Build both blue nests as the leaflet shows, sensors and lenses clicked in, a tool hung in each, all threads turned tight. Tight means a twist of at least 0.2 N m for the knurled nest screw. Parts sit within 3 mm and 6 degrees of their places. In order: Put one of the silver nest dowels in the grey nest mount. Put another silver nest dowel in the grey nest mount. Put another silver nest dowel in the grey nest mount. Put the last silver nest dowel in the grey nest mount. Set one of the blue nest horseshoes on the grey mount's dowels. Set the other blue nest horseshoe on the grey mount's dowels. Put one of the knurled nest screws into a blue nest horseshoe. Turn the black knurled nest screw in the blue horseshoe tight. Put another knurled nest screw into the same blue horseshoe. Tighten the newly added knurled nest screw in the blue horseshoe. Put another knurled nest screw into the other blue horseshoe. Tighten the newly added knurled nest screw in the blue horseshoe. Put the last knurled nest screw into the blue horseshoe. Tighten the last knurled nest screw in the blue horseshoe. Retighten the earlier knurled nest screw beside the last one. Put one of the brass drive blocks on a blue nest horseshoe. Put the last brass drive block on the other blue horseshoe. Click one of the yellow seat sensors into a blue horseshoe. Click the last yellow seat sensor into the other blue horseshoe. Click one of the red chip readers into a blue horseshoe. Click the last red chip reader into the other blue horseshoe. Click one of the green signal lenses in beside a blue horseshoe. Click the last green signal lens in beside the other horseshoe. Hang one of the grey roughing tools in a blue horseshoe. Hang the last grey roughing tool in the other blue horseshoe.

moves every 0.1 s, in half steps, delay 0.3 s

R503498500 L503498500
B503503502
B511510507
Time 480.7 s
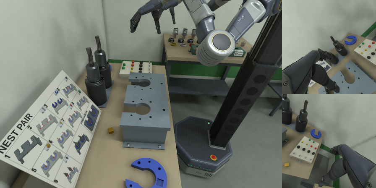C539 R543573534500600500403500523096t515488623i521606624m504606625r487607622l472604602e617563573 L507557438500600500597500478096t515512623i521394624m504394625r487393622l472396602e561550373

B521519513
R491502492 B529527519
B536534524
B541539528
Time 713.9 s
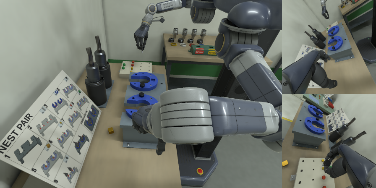C539 R505607502500600500446500416018t515529624i523562626m506561625r490543556l478542551e584542560 L510589316500600500530500404073t514497624i524410625m506409625r490460566l479461560e583566307

R504498401e422464483
R504500401
R505498402e409488468
R505498402e410516469
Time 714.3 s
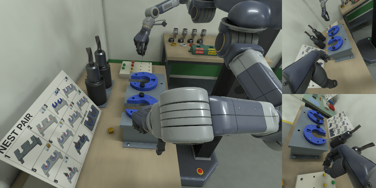C539 R506607482500600500446500416018t515529624i523562626m506561625r490543556l478542551e573536558 L510590316500600500530500404073t514497624i524410625m506409625r490460566l479461560e583566307

R505502411e415530465
R503504425
R503512456
R504518484
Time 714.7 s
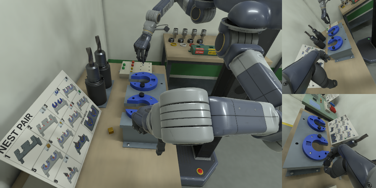C539 R506607458500600500446500416018t515529624i523562626m506561625r490543556l478542551e549535550 L510590316500600500530500404073t514497624i524410625m506409625r490460566l479461560e583566307

R503512500
R503504503
hold
hold
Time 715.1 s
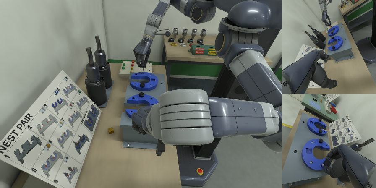C539 R507610452500600500446500416018t515529624i523562626m506561625r490543556l478542551e542538546 L510590316500600500530500404073t514497624i524410625m506409625r490460566l479461560e583566307

hold
hold
hold
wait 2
R501498504
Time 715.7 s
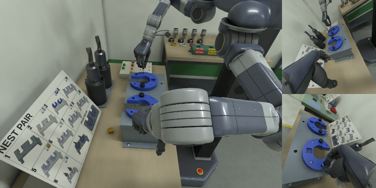C539 R507611452500600500446500416018t515529624i523562626m506561625r490543556l478542551e542538546 L511590316500600500530500404073t514497624i524410625m506409625r490460566l479461560e583566307

hold
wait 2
R500504503499500499500
R499510504494500497500
R500510503
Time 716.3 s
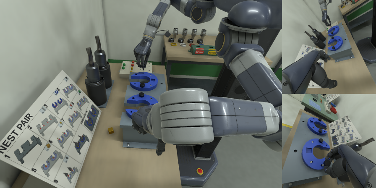C539 R507610452500600500446500416018t515529624i523562626m506561625r490543556l478542551e543538547 L511590316500600500530500404073t514497624i524410625m506409625r490460566l479461560e583566307

R503510503
R503510503
R501508501499500499500
R501508501
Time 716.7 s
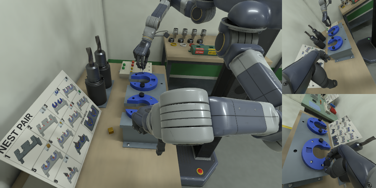C539 R506613452501600497446498416018t515529624i523562626m506561625r490543556l478542551e543541547 L510590316500600500530500404073t514497624i524410625m506409625r490460566l479461560e583566307

R501510501
R503510503
Rt503519495i498488496m500492497
hold
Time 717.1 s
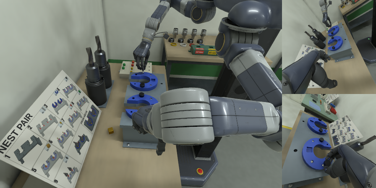C539 R506614452501600497446498416018t515529624i523562625m506561625r490543556l478542551e543542547 L511590316500600500530500404073t514497624i524410625m506409625r490460566l479461560e583566307

hold
R501500504
R501492504
R503486503
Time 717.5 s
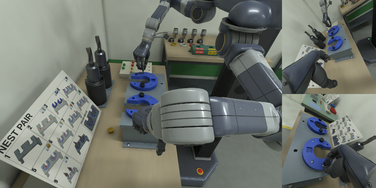C539 R506614452501600497446498416018t515528624i523562625m507561625r490543556l478542551e543542547 L511590316500600500530500404073t514497624i524410625m506409625r490460566l479461560e583566307

R504482501
R504488501e499486496
hold
R501498501
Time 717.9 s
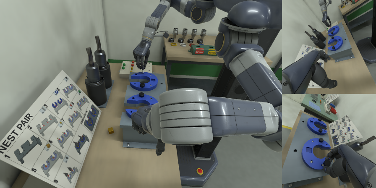C539 R506612452502600497446498416019t516528624i523562625m507561625r490543556l478542551e544541548 L510590316500600500530500404073t514497624i524410625m506409625r490460566l479461560e583566307

hold
hold
hold
hold
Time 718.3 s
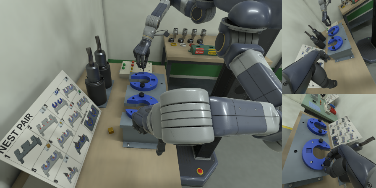C539 R506611452502600497446498416019t516528624i523562625m507561625r490543556l478542551e544539547 L510590316500600500530500404073t514497624i524410625m506409625r490460566l479461560e583566307

R501504499
R501510499
R501512499
R501512501
R501510501
R501510501
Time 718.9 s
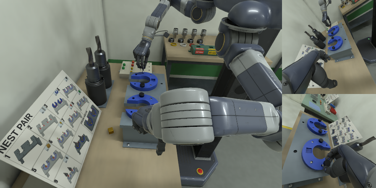C539 R506613452502600497446498416019t516528624i523562625m507561625r490543556l478542551e543541547 L511590316500600500530500404073t514497624i524410625m506409625r490460566l479461560e583566307

hold
hold
hold
R504508501
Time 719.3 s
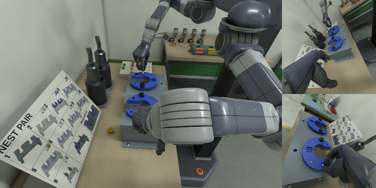C539 R506615452502600497446498416019t516528624i523562625m507561625r490543556l478542551e542542547 L511590316500600500530500404073t514497624i524410625m506409625r490460566l479461560e583566307

R504516501
R501518501
R501516501500502500500
R503512503500514500500
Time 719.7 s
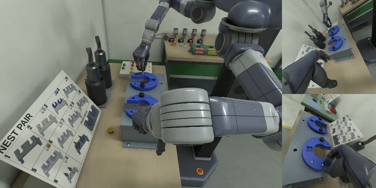C539 R506617452502600497446498416019t516528624i523562625m507561625r490543556l478542551e542544547 L511590316500600500530500404073t514497624i524410625m506409625r490460566l479461560e583566307

R501504501501530501500t501520494m499494498
R501502501501548501500
R501502501500562500500
R500502503500568500500e485576475
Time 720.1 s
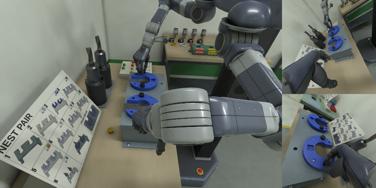C539 R506620452502600497440498420018t516528625i523561625m507560624r490543556l478542551e543549547 L511590316500600500530500404073t514497624i524410625m506409625r490460566l479461560e583566307

R500502503500570500500
R499502501500570500500t504520494
R499502501501568501500e455556440
R500502503501556501500
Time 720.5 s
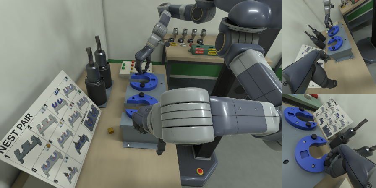C539 R506620452500600497411499455018t514528624i523561625m506561625r490543556l478542551e541565543 L511590316500600500530500404073t514497624i524410625m506409625r490460566l479461560e583566307

R501502501501540501500
R500502500500522500500
hold
Rt506520494
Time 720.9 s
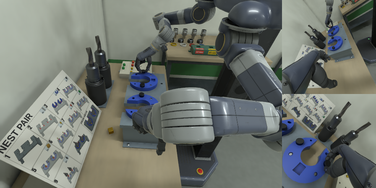C539 R506620452498600497400498495018t513528624i523561625m506561625r490543556l478542551e535574534 L511590316500600500530500404073t514497624i524410625m506409625r490460566l479461560e583566307

hold
Rt505516495i499492497m500495498
Rt501505499i500497499m500498500
Rt500499500i500501500m500501500
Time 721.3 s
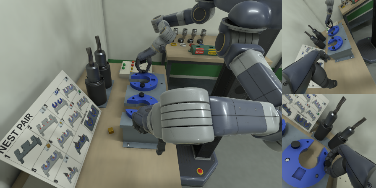C539 R506620452498600497400498505018t513528624i523561625m506561625r490543556l478542551e533576531 L511590316500600500530500404073t514497624i524410625m506409625r490460566l479461560e583566307

Rt500498500i500503500m500503500
Rt500498500i500504500m500504500
Rt500497500i500505500m500505500
Rt501495499i500508500m500508500r500498504l500498504
Rt502496500r500499503l500499503
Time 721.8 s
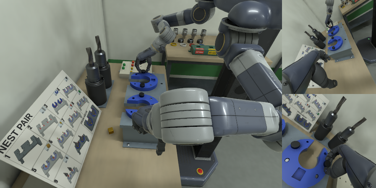C539 R506620452498600497400498505023t513525625i523562625m506562625r490543556l478542551e533576531 L510590316500600500530500404073t514497624i524410625m506409625r490460566l479461560e583566307

Rt502499500m501504500r500498507l501498506
R503498503t501501500r500499504l501499503
Rt501502500l500500502
Rr500500502l500500502
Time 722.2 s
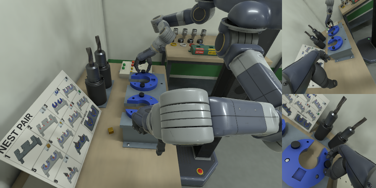C539 R506620452498600497400498505035t514520624i524570625m506570625r490541559l478540554e533576531 L511590316500600500530500404073t514497624i524410625m506409625r490460566l479461560e583566307

R501500501500496500500r500500502l501499502
R501500501500480500500r500500502l501499503
R501500501500460500500r500500502e522466541
R501500504500438500500r500500502
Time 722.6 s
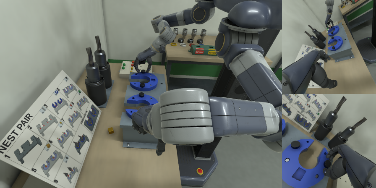C539 R506620452498600497400498505034t515522624i524571625m507571625r490540563l478539557e533576531 L511590316500600500530500404073t514497624i524410625m506409625r490460566l479461560e583566307

R503500503500418500500e546428567
R503500503500412500500
R503498503499414499500e519396532
R501496501497428500500
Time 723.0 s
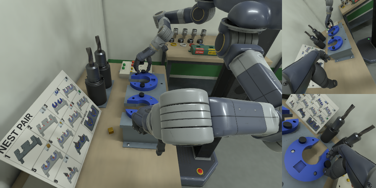C539 R506620452500600498405499468034t515522624i524571625m507571625r490540566l479539559e540565543 L510590316500600500530500404073t514497624i524410625m506409625r490460566l479461560e583566307

R497496500496448501500e491420497 Le500500500
R492498506500472503500
R485496510504492504500
R476498499
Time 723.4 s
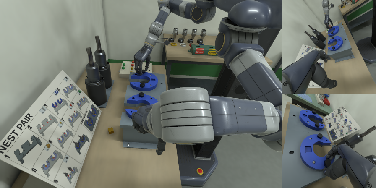C539 R506620452501600498439499421034t515522624i524571625m507571625r490540566l479539560e541545546 L511590316500600500530500404073t514497624i524410625m506409625r490460566l479461560e583566307

R471500484
R506500467e473508479
R550498462e483516486
R569498497t505503500e517508514
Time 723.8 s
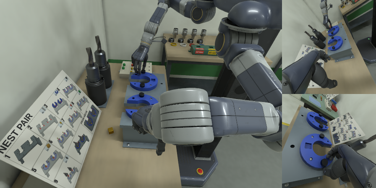C539 R502620452500600500446500416034t515522624i524571625m507571625r490540566l479539560e540542545 L511590316500600500530500404073t514497624i524410625m506409625r490460566l479461560e583566307

R563496536t514507501e550488537
R508498558500500500500t506506500e547466532
R457500550t501502500e516458504
R435504512t499500500e476476482
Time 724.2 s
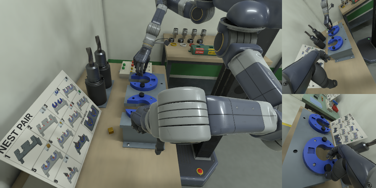C539 R510620450500600500446500416036t513520624i524571625m507571625r490540566l479539560e541543546 L510590316500600500529500404073t514497624i524410625m506409625r490460566l479461560e583566307

R444504468m499493499
R498500445t499499500m500499500
R551498452
R571496493
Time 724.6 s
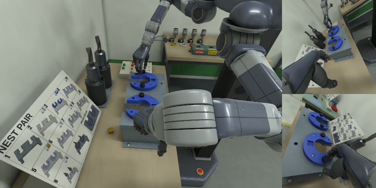C539 R504620455500600500446500416035t516523624i524574625m507572625r490540566l479539560e541538546 L511590316500600500530500405073t514497624i524410625m506409625r490460566l479461560e583566307

R563496536t513506500m500501500e549490536
R508498558t506505500
R457500550t501502500
R432504513t499500500m499491498
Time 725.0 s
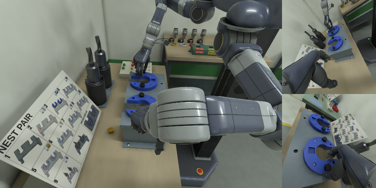C539 R510620450500600500446500416037t513520625i524571625m507571625r490540566l479539560e541541546 L510590316500600500529500404073t514497624i524410625m506409625r490460566l479461560e583566307

R443504470m499493499e447502460
R498500445m500499500
R550496451
R569496495
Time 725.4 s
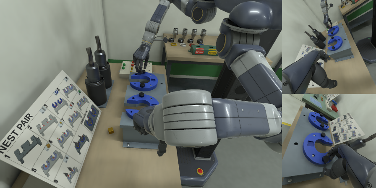C539 R502620454500600500446500416035t516522624i524572625m507571625r490540566l479539560e537536542 L511590316500600500530500405073t514497624i524410625m506409625r490460566l479461560e583566307

R563496536t511507501
R508498558e541458523
R456500552t501502500e511438494
R432502513m498492498e474466472
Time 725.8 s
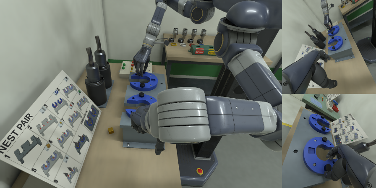C539 R510620450500600500446500416037t513520624i524571625m507571625r490540566l479539560e540539545 L510590316500600500529500404073t514497624i524410625m506409625r490460566l479461560e583566307

R439502471t499499500m499492499e450502460
R468500464m500498500
Rm500501500
R504496499
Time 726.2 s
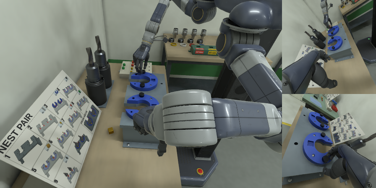C539 R502620454500600500446500416034t516523624i524572625m506572625r490540566l479539560e536532540 L511590316500600500530500405073t514497624i524410625m506409625r490460566l479461560e583566307

Rm500501500
hold
hold
hold
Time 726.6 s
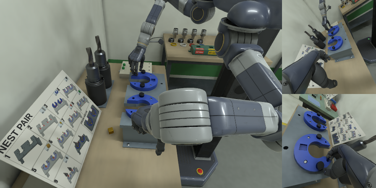C539 R499620451500600500446500416034t515522625i524571625m506571625r490540566l479539560e535532539 L511590316500600500530500404073t514497624i524410625m506409625r490460566l479461560e583566307

R501502501
hold
hold
R501498501
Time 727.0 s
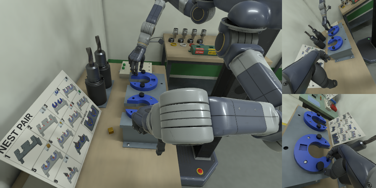C539 R499620450500600500446500416034t515522625i524571625m506571625r490540566l479539560e535533539 L510590316500600500530500404073t514497624i524410625m506409625r490460566l479461560e583566307

hold
R517500491
R549500472
R566498480
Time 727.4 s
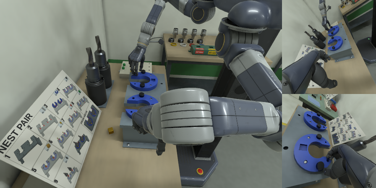C539 R499620450500600500446500416034t515522625i524571625m506571625r490540566l479539560e534533539 L511590316500600500530500404073t514497624i524410625m506409625r490460566l479461560e583566307

R570498517t511502500
R539496546t514507500e544474529
R480500558t504503500e530452512
R440502534t500501500e500478494
